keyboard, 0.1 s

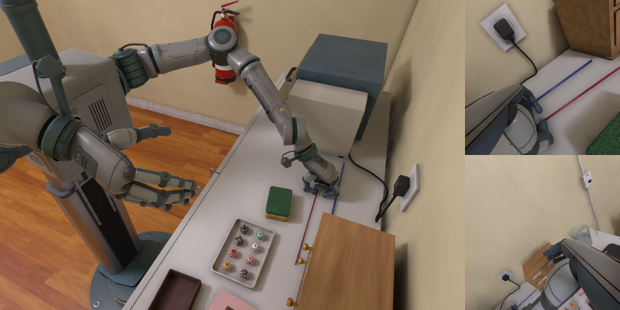R -88 291 306, 80 36 47, 43 19 -88, 93, tips 15 -10 122, 21 103 119, 4 105 123, -13 105 119, -28 102 98. L 250 666 533, -1 99 -10, -91 3 41, 2, tips 17 -33 103, 18 -64 104, 6 -37 87, -8 -31 78, -18 -32 70. Camera 662, -1 68 73, 100 1 0

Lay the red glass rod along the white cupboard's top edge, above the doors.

L> thumb 1 0 2
